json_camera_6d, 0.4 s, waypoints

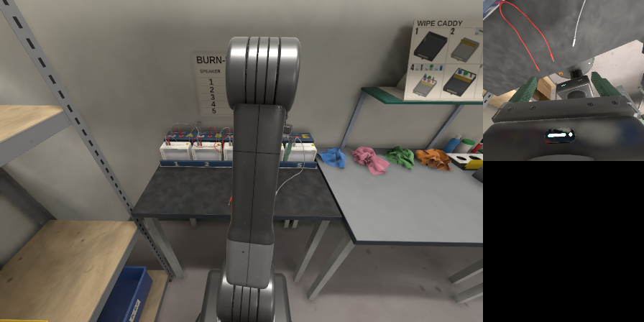R 114 -27 698, -11 91 39, 92 24 -30, 110. Base. Head 3 38. Camera 623, 0 -79 -62
{"arm": {"position": [0.114, -0.027, 0.698], "rotation": [0.369, -0.330, 0.869, 0.923, 0.238, -0.302], "gripper": 0.110}, "base": [0.000, 0.000, 0.000], "head": [0.052, 0.662]}

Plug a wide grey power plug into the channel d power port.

{"arm": {"position": [0.136, -0.007, 0.723], "rotation": [0.400, -0.158, 0.903, 0.897, 0.270, -0.350], "gripper": 0.074}, "base": [0.000, 0.000, 0.000], "head": [0.052, 0.662]}
